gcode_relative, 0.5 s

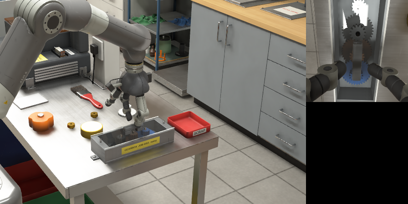R 633 94 111, 0 1 -100, 8 100 1, 33, tips 0 -29 176, 30 122 159, 0 27 178, -30 125 157. Camera -233 -1142 919, 55 71 -44, 80 -60 2

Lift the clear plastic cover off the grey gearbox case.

G91 G1 X0.5 Y-0.9 Z-19.9 A0.0 B0.0 C0.0 S32.4
